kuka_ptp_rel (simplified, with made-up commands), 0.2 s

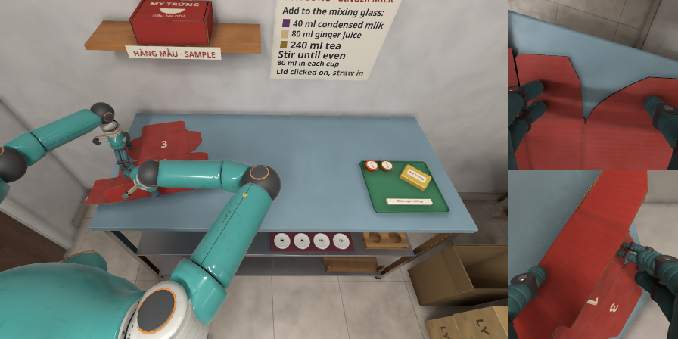R joints 96 50 -80 117 59 -50 37, 476 45 98, 34 52 -78, 35 70 62, 90, tips 0 -56 145, 12 50 147, -12 51 147. L joints 95 37 -75 47 89 -81 -133, 643 179 19, -1 -1 -100, 96 29 -1, 101, tips 0 61 146, 12 -57 147, -12 -57 147. Torso joints 437. Base. Camera 26 -367 833, 60 3 -80, 7 -100 2

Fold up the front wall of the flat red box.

R: PTP_REL {A1 4.16, A2 -1.26, A3 1.11, A4 -6.68, A5 13.32, A6 -1.34, A7 -7.66}
R: GRIP(74.7)
R: SET_thumb({thumb_x 0.0, thumb_y 2.2, thumb_z 0.2})
L: GRIP(101.5)
L: SET_thumb({thumb_x 0.0, thumb_y -1.0, thumb_z -1.1})
L: SET_middle({middle_x 0.0, middle_y -2.1, middle_z -0.2})
